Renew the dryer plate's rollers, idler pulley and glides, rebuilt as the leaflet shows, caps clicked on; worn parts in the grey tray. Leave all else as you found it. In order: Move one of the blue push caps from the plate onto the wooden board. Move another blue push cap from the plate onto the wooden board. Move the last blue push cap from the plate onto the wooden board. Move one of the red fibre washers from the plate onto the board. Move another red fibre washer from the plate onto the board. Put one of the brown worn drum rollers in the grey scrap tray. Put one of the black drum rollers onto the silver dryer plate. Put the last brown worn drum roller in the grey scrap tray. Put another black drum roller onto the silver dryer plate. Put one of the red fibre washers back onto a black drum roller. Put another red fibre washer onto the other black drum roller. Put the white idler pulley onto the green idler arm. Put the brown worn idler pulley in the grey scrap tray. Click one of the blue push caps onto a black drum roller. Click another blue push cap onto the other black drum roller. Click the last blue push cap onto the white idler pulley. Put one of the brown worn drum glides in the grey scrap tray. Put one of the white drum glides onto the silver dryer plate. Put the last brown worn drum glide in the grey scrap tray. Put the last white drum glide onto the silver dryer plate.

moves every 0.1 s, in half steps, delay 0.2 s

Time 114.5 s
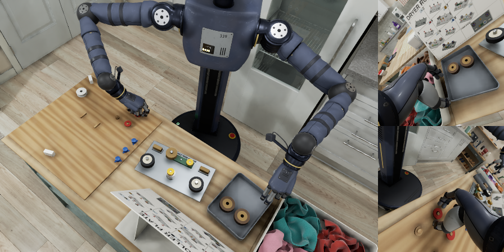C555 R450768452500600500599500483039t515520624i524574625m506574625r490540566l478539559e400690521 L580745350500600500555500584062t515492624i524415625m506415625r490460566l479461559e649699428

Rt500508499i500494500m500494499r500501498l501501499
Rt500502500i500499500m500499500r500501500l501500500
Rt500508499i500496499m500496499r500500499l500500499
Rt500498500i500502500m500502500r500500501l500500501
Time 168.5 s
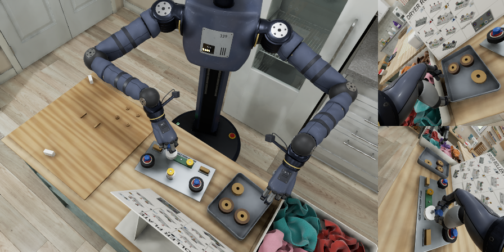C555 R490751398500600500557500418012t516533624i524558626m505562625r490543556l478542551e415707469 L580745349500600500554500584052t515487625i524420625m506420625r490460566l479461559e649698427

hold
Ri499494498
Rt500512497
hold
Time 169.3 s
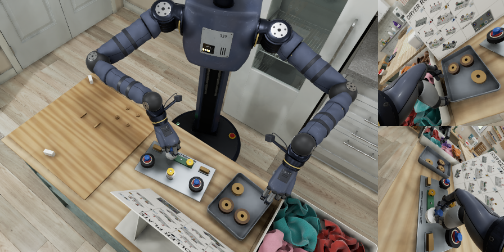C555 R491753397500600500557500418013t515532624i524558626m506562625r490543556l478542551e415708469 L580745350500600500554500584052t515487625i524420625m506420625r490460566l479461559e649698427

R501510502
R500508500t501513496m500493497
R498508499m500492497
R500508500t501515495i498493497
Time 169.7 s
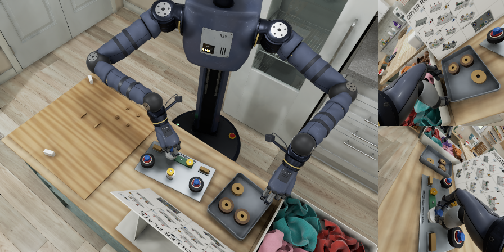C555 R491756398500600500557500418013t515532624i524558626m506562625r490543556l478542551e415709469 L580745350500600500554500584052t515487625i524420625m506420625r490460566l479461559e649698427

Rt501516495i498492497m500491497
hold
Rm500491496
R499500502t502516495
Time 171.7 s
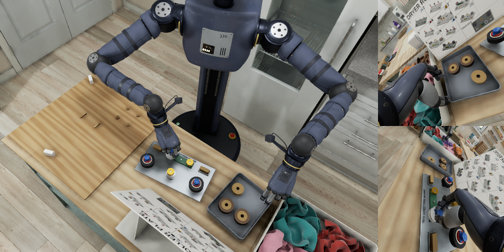C555 R491757398500600500557500418012t515533624i524558625m506562625r490543556l478542551e415710469 L579745349500600500554500584052t515487625i524420625m506420625r490460566l479461559e649698427

Rt500499500i500501500m500501500 Lt500495500i499503500m500502500
Rt500498500i500502500m500502500 Li500502500m500502500
Rt500497500i499504500m500503500 Lt500496500i500504500m500504500
Rt500496500i500505500m500504500 Lt500494499i500505499m500505499
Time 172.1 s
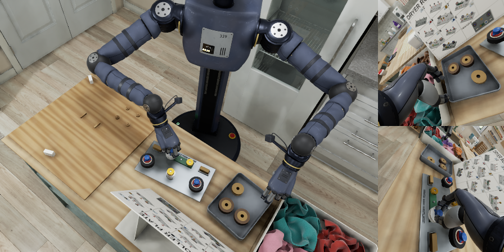C555 R491756398500600500557500418014t515532625i525558625m506564625r490543556l478542551e415709469 L579745349500600500554500584039t515480625i523426625m507426625r490460566l479461559e649698427

Rt500491500i500512500m500509500r500498504l500499504 Lt500498500i500503500m500503500
Rm500506500l500499503 Lt500497500i500502500m500502500
Rr500498507l501498506 Lt501491498i500504499m500504499r500500498l500499498
Rr500500504l500500503 Lt500497500i500501500m500501500r501500500l500499500
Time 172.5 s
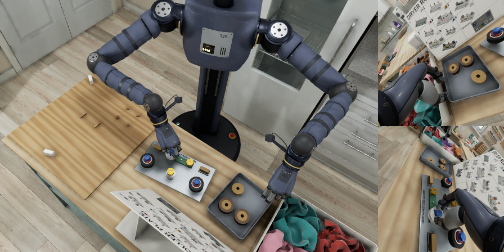C555 R491756398500600500557500418028t515525625i524567625m506570625r490542558l478541552e415709469 L580745350500600500554500584031t515476624i523430625m506430625r490460566l479461559e649698427

R499496502i499501500r500500504l500500503 L498500501t500502500r500500501l500500501
R494478500l500500502 L481500509
R484458500500502500500r500500502 L459500522
R451458499500510500500r500500502 L434502536500498500500
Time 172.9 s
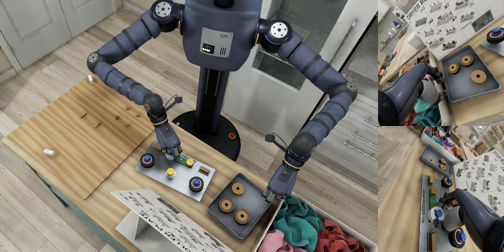C555 R491756398500600500557500418035t515522624i524572625m506572625r490541563l478540557e415708469 L579745350500600500554500584027t515474624i523431625m507431625r490460566l479461560e648698427

R417470501500516500500l501500501e463466544 L415502546
R398486502500520500500r500499501 L406502551500498500500
R394494501500522500500r500499501 L404500551500498500500
R395500499500522500500l500499501 L404502551500498500500e449516466
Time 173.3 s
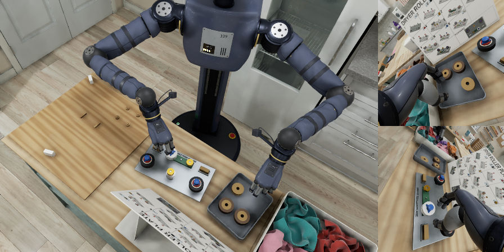C555 R478748398500600500550500413035t515522624i523572625m506572625r490541565l478540559e408702477 L564745358500600500553500585030t515476624i523431625m507431625r490460566l479461560e643701423

R395502499500522500500 L406502551500496500500
R396504501500520500500 L406502551
R394504501500520500500 L406504551
R394506501500522500500 L404502551500498500500
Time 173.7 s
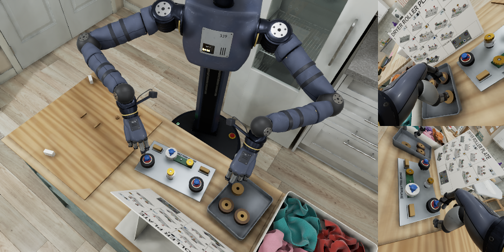C555 R456748398500600500535500406035t515522624i523572625m506572625r490540566l478539560e403698490 L544746369500600500551500586030t515476624i523431625m507431625r490460566l479461560e631706416

R394508501502522501500 L406502551e417516470
R397510499500520500500 L406502551500498500500e412514472
R397510499500520500500 L406502551500496500500e407516477
R396510501499522502500 L406504551e401516484
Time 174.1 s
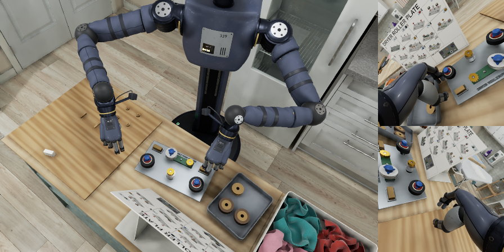C555 R433749398500600500520500402035t515522624i523572625m506572625r490540566l478539560e401695498 L524746380500600500550500587030t515476624i523431625m507431625r490460566l479461560e614710410

R394510501499522502500 L406502551500498500500e401512490
R395510499500522500500 L406502551500498500500e400510496
R395510499500522500500 L406502551500498500500e398508502
R396510501499520502500 L406504551500498500500e398506508
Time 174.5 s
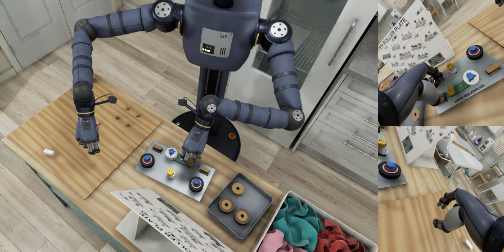C555 R411752398500600500504500400035t515522624i523572625m506572625r490540566l478539560e400694501 L503747391500600500548500588030t515476624i523431625m507431625r490460566l479461560e592713407

R396510501499520502500 L408510550500496500500e401506515
R396510501500522500500 L417528546e413514522
R397510499500522500500 L432546538e433520526
R399512498499522502500 L459554522
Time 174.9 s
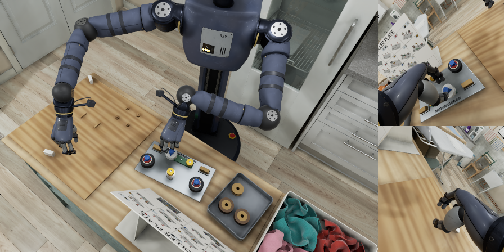C555 R388754399500600500489500401035t515522624i523572625m506572625r490540566l478539560e400694500 L483749402500600500546500589030t515476624i523431625m507431625r490460566l479461560e572715410

R407514498499520502500 L483548510
R434522499499514502500 L495532503
R463528500 L499514502
R485524500499502502500
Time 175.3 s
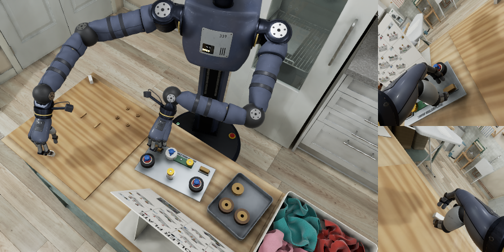C555 R369757399501600500475500403035t515522624i523572625m506572625r490540566l478539560e401696496 L475758406501600500546500589030t515476624i523431625m507431625r490460566l479461560e566718414

R496512501
hold
hold
hold
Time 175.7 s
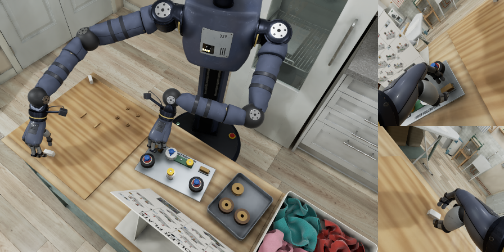C555 R364761399500600500472500404035t515522624i523572625m506572625r490540566l478539560e402699493 L475760406500600500546500589030t515476624i523431625m507431625r490460566l479461560e567719414

hold
R502510499t500505500i500495500m500495500 L502512499t500496500i500505500m500505500
R502522499500498500500 L502522499
R502524499t500505500i500495500m500495500 L502526499t500496500m500505500
